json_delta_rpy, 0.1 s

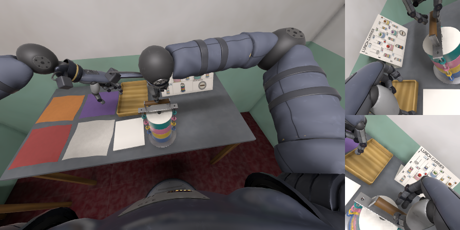R 452 4 326, 0 0 -100, 100 1 0, 13, tips 15 32 124, 24 60 125, 6 60 125, -10 40 66, -21 39 60. L 510 195 300, 0 -1 -100, -54 84 0, 44, tips 15 -6 125, 15 -87 125, 6 -44 74, -10 -40 66, -21 -39 60. Base. Head -9 54. Camera 122 -11 656, 58 -9 -81, -15 -99 0

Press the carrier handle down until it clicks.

{"right": {"position": {"x": 0.1, "y": 0.0, "z": -0.9}, "grip": 0.07, "thumb": {"thumb_x": 0.0, "thumb_y": 0.9, "thumb_z": 0.0}, "index": {"index_x": 0.0, "index_y": -1.5, "index_z": 0.0}, "middle": {"middle_x": 0.0, "middle_y": -2.5, "middle_z": 0.0}}}
